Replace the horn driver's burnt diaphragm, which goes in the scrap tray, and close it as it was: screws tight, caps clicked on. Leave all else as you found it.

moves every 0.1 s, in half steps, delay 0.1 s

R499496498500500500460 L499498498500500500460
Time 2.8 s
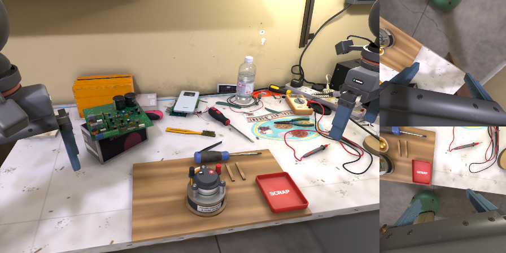C534 R585573358500600500586500551110e703541319 L445567314500600500414500448110e374529211

R490496497500496500460 L501496498500498500460
R478496498500490500460 L500496500501492498460
R452496498500480500460 L501496504502484494500
R423496500500468500460 L502496507500476492461
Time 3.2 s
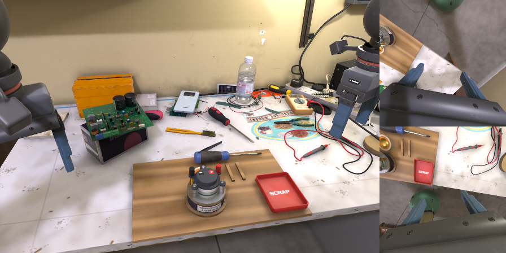C534 R582573358500600500583500556074e701539320 L445567315501600500417501445078e374529212

R402498500502460501460e420418551 L503494511501464490500
R396498500502456501500 L504494516500456487500
R396498500500454500500 L506492516498452485500
R393504502500454500500 L509490519498446485500e503500509
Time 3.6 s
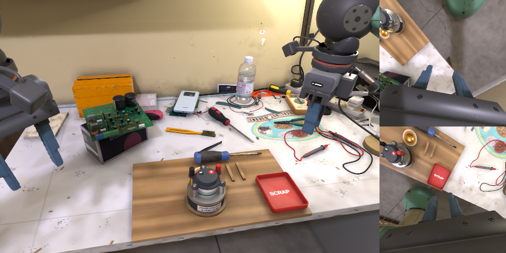C534 R561573358501600500562500579026e686524329 L446566318509600501436507423050e374530212

R398520501499456502500 L509492519496446484500e503500509
R404538499499458502500 L509490519494448484500e503504511
R410554500501462502500 L507490519492448483500e503504511
R418564501501464502500 L507492519491448483500e503500509
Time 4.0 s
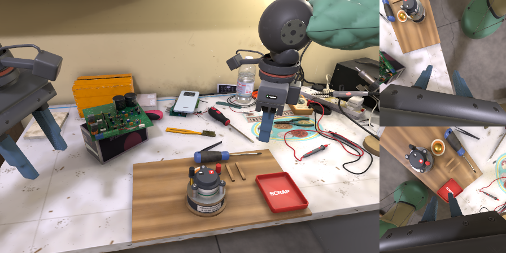C534 R539580359501600499533500594026e665514340 L448565323520598503473509404050e375529213

R423566500501466502500 L507490519489448482500
R423562500500468500500e410508544 L506490521489448482500
R439548501500474500500e423506534 L507490519487450481500
R461534499502482501500 L507490519485450481500
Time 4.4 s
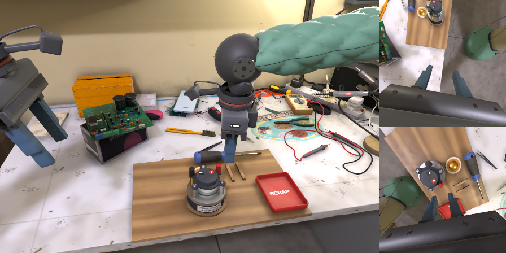C534 R522594359501600499509501600026e647514349 L449563328532595505513501401050e375528214

R484516497501492502500 L507490519484450483500
R497504497 L509490519482450482500
R501498498 L509490519480450482500
L506490521480452482500e506498514
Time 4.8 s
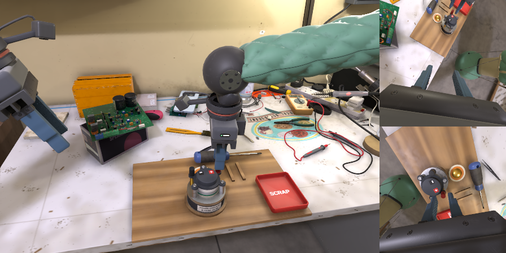C534 R518598359500600500503500600026e642515351 L451562333542590507548484414050e376528215

L504490520478452481500
L507490519477454481500
L506490521475456480500
L506490521475456480500
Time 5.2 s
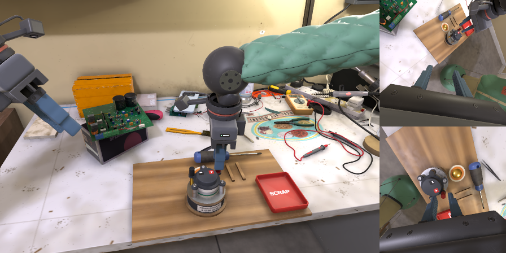C534 R518598359500600500503500600026e642515351 L452560338553585509571462440050e376527216

L507490519474456482500
L507490519470456481500e508498517
L507490519470460481500e509498519
L505488518472462481500e507504519
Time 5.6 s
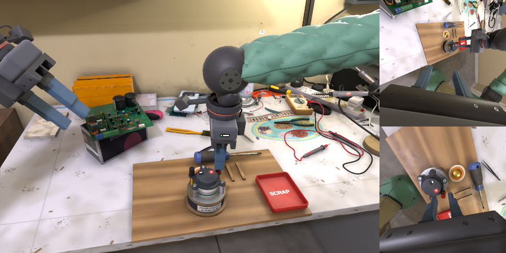C534 R518598359500600500503500600026e642515351 L453559343562578510578442476050e377526218

L504490516474466482500e507504519
L504492514477470485500
L503492509483478489500
L503494503490488493500
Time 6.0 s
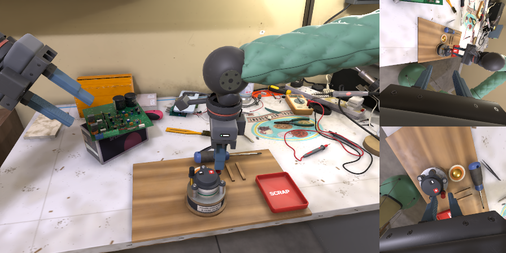C534 R518598359500600500503500600026e642515351 L454557347569572512572431507050e378525219

L502496501
L501496498498498499500
hold
hold
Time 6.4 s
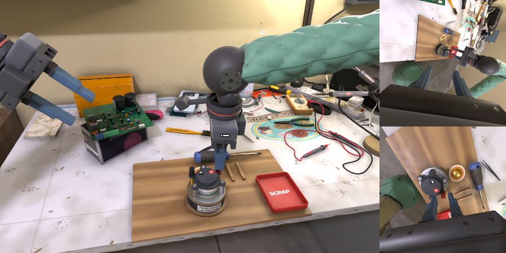C534 R518598359500600500503500600026e642515351 L454557347570571512570429513050e379525220

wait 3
R499494496 L501496496
L502494494
hold
hold
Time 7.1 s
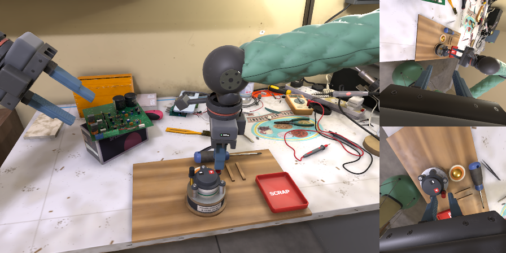C534 R518598359500600500503500600026e642515351 L455556347570571512570429512050e379525219

L499498498
R501498498
R501504498
R502512501
R502514501
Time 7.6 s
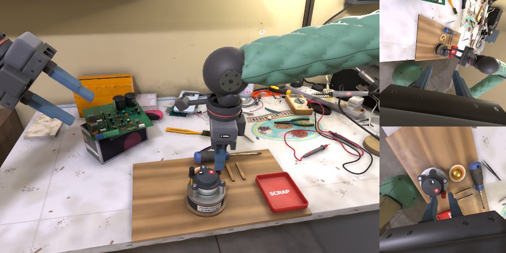C534 R518599359500600500503500600026e642515351 L454557347570571512570429512050e378525219

R501512498
R501506498
hold
hold
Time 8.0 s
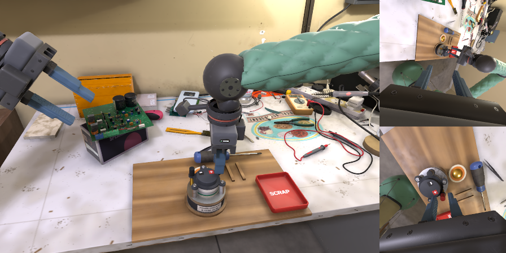C534 R518601359500600500503500600026e642517352 L454557347570571512570429512050e378525219

R499496496500500500474
hold
R501498498
hold
hold
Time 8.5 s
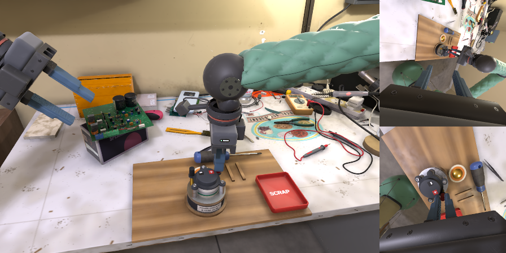C534 R518601359500600500503500600011e642517352 L454557347570571512570429512050e378525219

hold
R501492498
R501486498
R501484498
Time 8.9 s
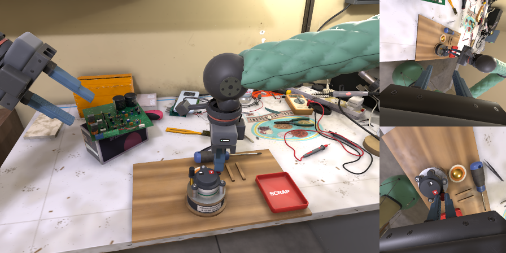C534 R518601359500600499503501600011e642517352 L454557347570571512570429512050e378525219

hold
hold
R499498498
hold
hold
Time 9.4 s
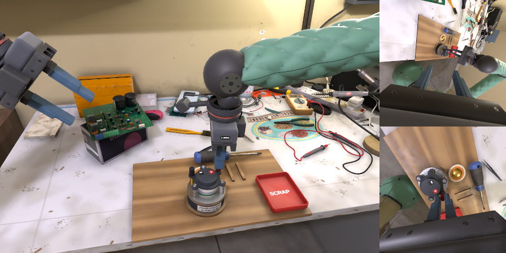C534 R518600359500600500503500600011e642517352 L454557347570571512570429512050e378525219

R501484498
R501472498e490490499
R505470497
R512474495
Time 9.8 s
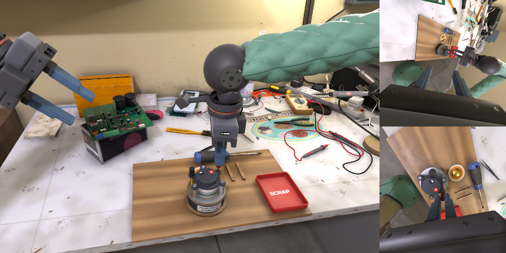C534 R518596359500600500503500600011e642515351 L454557347570571512570429512050e378525219

R533486493
R555498491
R564518490e549524490
R559538490e544528492
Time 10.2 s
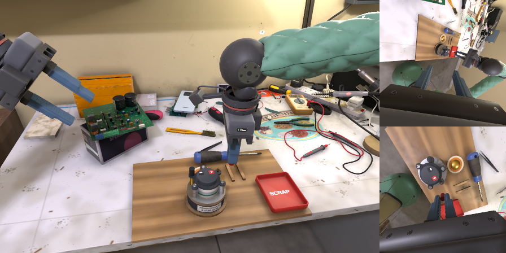C534 R527595358500600500503500600011e650516348 L454557347570571512570429512050e379525219

R539564495e515534505
R518584497e495538515
R503576497e482532520
R501564496e485542521
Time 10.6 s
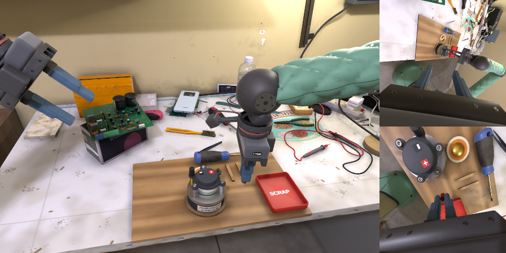C534 R534610357500600500503500600011e657523348 L454557347570571512570429512050e378525219

R501540496e490544518
R501524496500500500515e494536515
R499508498e488520511
hold
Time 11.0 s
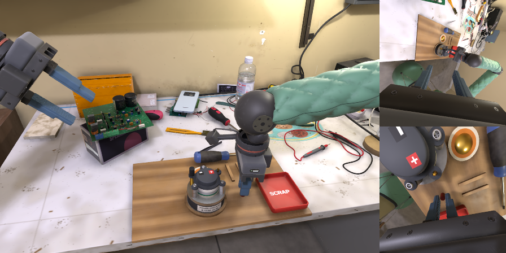C534 R535619357500600499503501600025e657531350 L455556347570571512570429512050e379525219

hold
hold
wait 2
R501486498
R501470498
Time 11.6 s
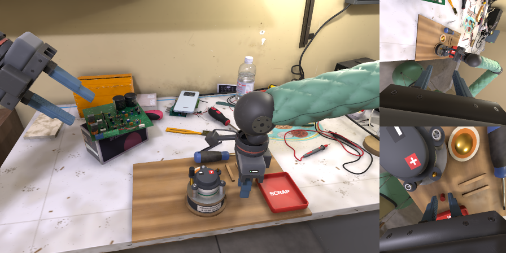C534 R534619357500600499503501600026e656531351 L455557347570571512570429512050e379525219

R499448498
R497428497e497476495
R492418498500498500500e491470495
R482424497e479470500
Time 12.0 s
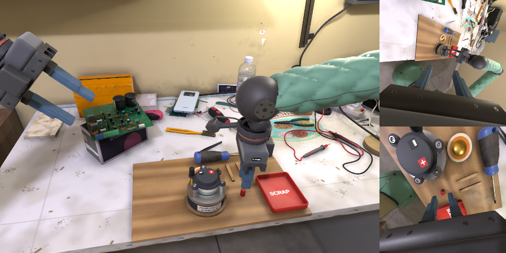C534 R534609357500600500503500600026e658528349 L455557347570571512570429512050e378525219

R461444497500494500500
R438464498500488500500
R420488497501486498500
R409504496502484499500e399482532
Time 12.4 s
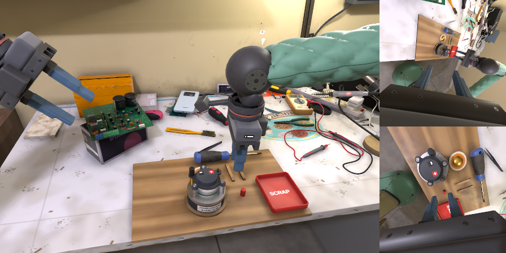C534 R526597357500600499498501600026e651522350 L454556347570571512570429512050e378525219

R412504495502484501500e402490529
R420498495499486502500e412494524
R445496496499490502500
R466498496
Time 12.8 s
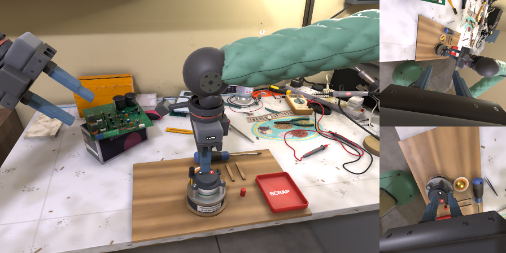C534 R508598357500600500487500599026e632518355 L454557347570571512570429512050e379525220

R486498498502498501500
hold
hold
hold
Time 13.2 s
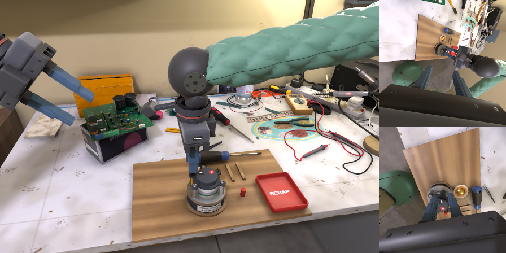C534 R503598356500600500484500599026e627518356 L454557347570571512570429512050e379525219

hold
R501504498
R501512498
R500514500
R500512500
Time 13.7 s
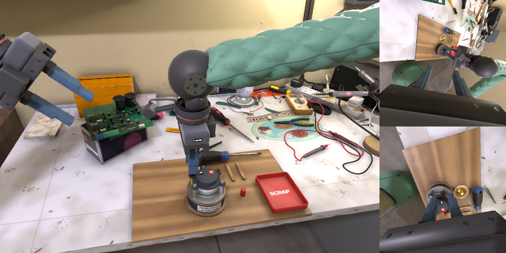C534 R503599356500600500484500599026e627518356 L454557347570571512570429512050e378525219

R502506499
hold
hold
R501498498500500500474
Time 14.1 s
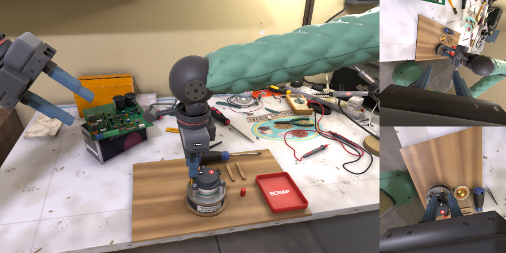C534 R503601357500600500484500599026e627519357 L454557347570571512570429512050e378525219

hold
hold
R501496498
hold
hold
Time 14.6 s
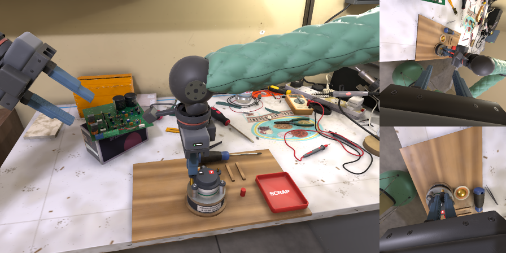C534 R503602357500600500484500599010e627520357 L454557347570571512570429512050e378525219

R501490498
R501484498
R501484498
hold
hold
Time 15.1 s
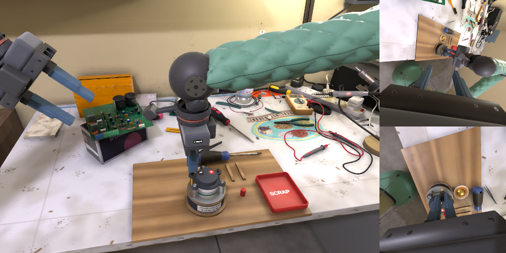C534 R503600357500600500484500599010e627519356 L454557347570571512570429512050e378525219

hold
R499488498
R497478495e487494500
R491478487e479490500
R481486473e470494504
